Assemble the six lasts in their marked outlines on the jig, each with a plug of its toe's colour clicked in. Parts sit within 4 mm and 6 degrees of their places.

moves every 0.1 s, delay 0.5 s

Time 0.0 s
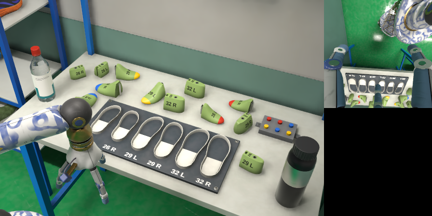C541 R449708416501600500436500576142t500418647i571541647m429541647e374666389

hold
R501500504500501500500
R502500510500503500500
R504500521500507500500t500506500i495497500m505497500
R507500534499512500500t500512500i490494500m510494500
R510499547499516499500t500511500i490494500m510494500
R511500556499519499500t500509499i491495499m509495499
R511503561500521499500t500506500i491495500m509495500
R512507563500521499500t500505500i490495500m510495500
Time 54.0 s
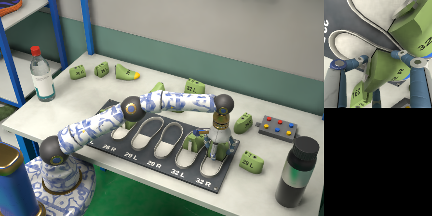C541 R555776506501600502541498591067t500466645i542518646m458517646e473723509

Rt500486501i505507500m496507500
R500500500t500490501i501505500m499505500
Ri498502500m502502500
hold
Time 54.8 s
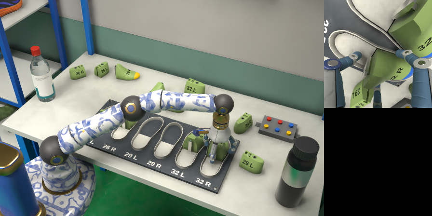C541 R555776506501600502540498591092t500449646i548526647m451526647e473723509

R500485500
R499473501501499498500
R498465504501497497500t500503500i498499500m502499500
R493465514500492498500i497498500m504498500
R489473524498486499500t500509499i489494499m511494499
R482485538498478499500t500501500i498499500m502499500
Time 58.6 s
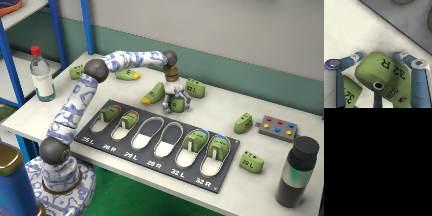C541 R517781583518598494408519535080t500452646i542524647m458524647e436709548

Rt500512497i483490495m517490495
Rt500521495i473485491m527485491
Ri473486491m527486491
hold
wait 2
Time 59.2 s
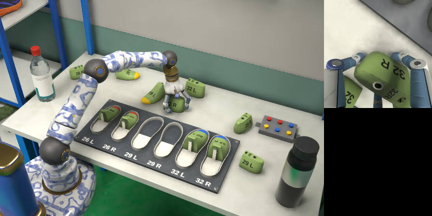C541 R517781583518598494408519535072t500456646i538522647m462522647e436709548

hold
R499498500
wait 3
R500492499m527488491
R501484497500501500500
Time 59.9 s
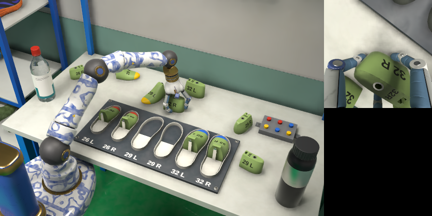C541 R518781583518598494408519535066t500460646i537520646m463520646e436709548

R503470488501506501500
R507459477501512501500
R512454461502519502500e508490484
R515457450502524502500
R517467443502528502500
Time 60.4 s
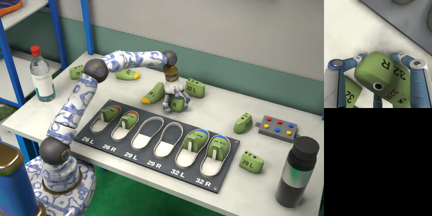C541 R517780583518598494408519535066t500460646i537520646m464520646e435708548

R518479440501530502500
R519490439501530502500
R519496439500530501500
R519499438500530501500
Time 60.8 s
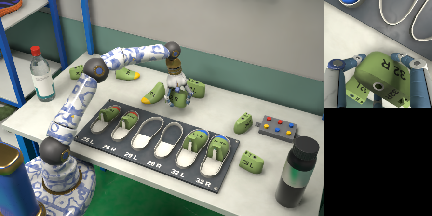C541 R520765574516598493415517549066t500460646i537520646m464520646e437704543

R519500439499530501500
R519500438498531500500e526513482
R518499439498531500500i473487491m527489491e527515479
R518499439498530500500e530517473
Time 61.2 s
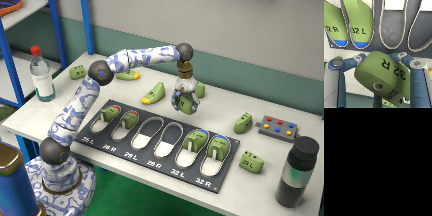C541 R528755549509599490442513581066t500460646i537520646m464520646e444702534

R519499440498529500500
R517500446498526499500
R514500454497523499500
R510500468498516499500
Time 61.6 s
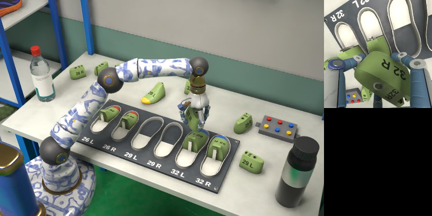C541 R535755526504599487477513596066t500460646i537520646m464520646e453705526

R506501480499510500500
R502500491
hold
hold
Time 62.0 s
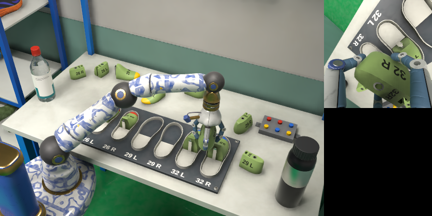C541 R543755501498599484520516597066t500461646i537521646m464520646e466713513

R500499500
Ri472488491
R501501500500501500500
R501506500500501502500
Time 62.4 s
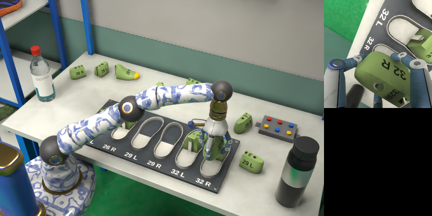C541 R546756488494598483541518590066t500461646i537521646m464521646e472719503

R501509499
R501509498
R500504501m528489491
R500502502
R501501502499500500500
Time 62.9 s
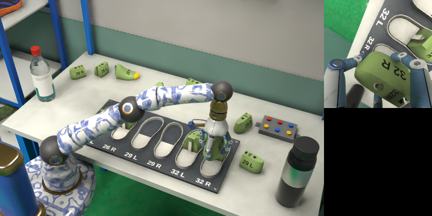C541 R546756488494598483540518590066t500461646i537521646m464521646e473719503

R501501502498500501500
R501502502498500502500
R501503502497500502500
R500504502496501501500
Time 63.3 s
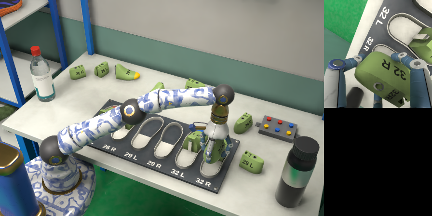C541 R547760488492598483541519589066t500461646i537521646m464521646e474721502

R500505502497500501500
R500504501498500501500
hold
hold
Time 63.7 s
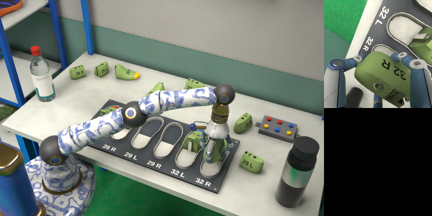C541 R547760489491598481540521589066t500461646i537521646m464521646e475724501

hold
R500505501t500522493i466485487m533487488
R500510501499501500500t500523492i464485486m534486487
R500515501498501501500m535486487
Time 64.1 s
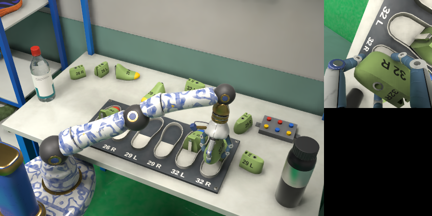C541 R547761489490597477540525588066t500460646i537521646m464521646e477726500

R501519501
R501521501
R500520502
R500517502498500501500
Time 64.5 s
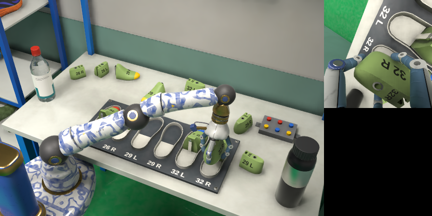C541 R547763489490597477541525588066t500461646i537520646m464521646e476726501

R500515502
R500511502
R500507502
R501505502
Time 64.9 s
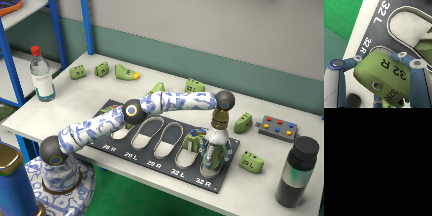C541 R547770489489597477541526588065t500461646i537520646m465521645e475725506

hold
hold
R500502502i463486485m533485487
hold
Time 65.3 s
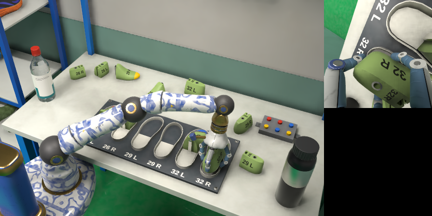C541 R547774489489597477541526588065t500461646i537520646m465520645e474724509

hold
R500501501499501500500
R499500500t500518495i472488491m526489492
R499500500499501500500t500506499i490496499m509496499
R500499500t500499500i500500501m500500501
R500498500t500499500i501500500m499500500
R499495500t500498500i501501500m499501500
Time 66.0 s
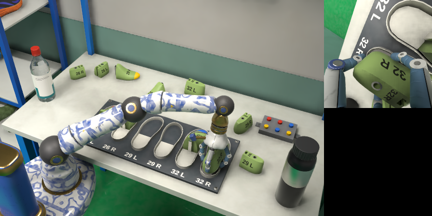C541 R547775489489597477541526588065t500460646i537520645m465520645e474725510

R499484500
R500471500502500499500
R503461498513500494500
R506458496523499489500t500500499
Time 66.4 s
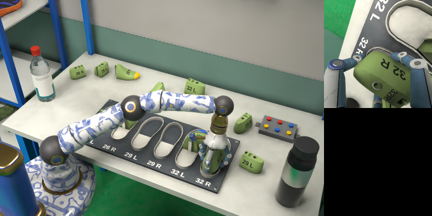C541 R547774489490597477542525588068t500459646i538520646m464520646e473724510

R513472497518499488500i499500500
R520490501508500490500t500499500m499501500
R518501503i499501500
R509502501500500500500t500499501i500501500
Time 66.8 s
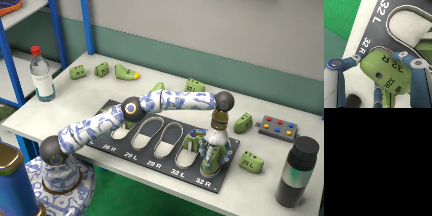C541 R547768489490597478542524588072t500457646i539521646m462521646e474723507

hold
hold
R499500501
hold
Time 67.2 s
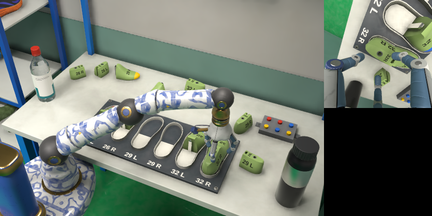C541 R553756489505600500543498590071t500457646i539521646m462521646e473718497

R501500499
R503499501500500498500e495490511
R505500501501500496500e491482521
R504500501m500500501
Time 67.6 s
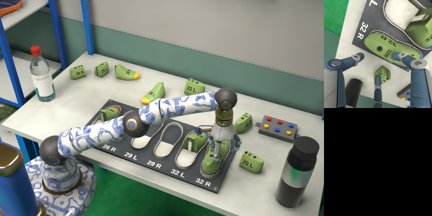C541 R555757489505600499543498590073t500455647i539522646m462522646e476725490

R504502500500500498500
R503506499
R501509501
R500509500
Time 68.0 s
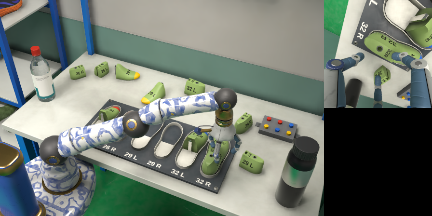C541 R556757489506600500543498590073t500455647i539522646m462522646e476724491

R501510499i501500501
hold
Ri502498502
Ri503498502
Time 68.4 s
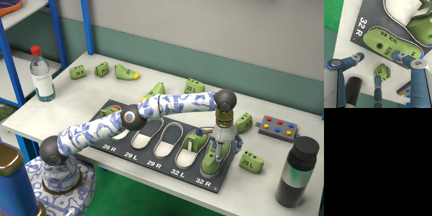C541 R557758489509600501543496590073t500455647i539522646m461522647e474721496

hold
R501503500i504498502
R498497505499499500500
R494492512500497500500t500497500i507499502m498501500
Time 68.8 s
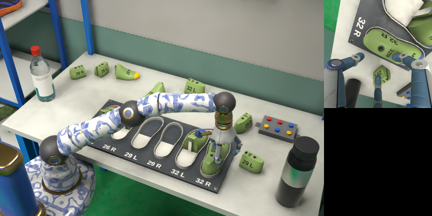C541 R557761489509600501543495590073t500455647i537524645m461522647e474720498

R488491525500495500500t500493500i510503501m494504500
R482494537499494500500i505504499
R477498548499492501500i502503499
R473499555499491501500i499502499
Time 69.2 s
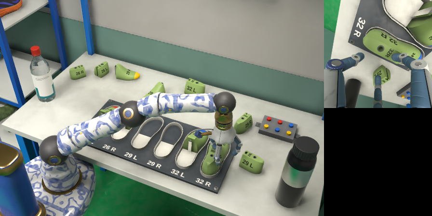C541 R557760489509600501543495590072t500455647i537523646m461522647e474720498

R472499557499490501500e471483538
R472499558499490501500e472488534
R473500558500490502500e474491528
R472499557500490502500e475492525
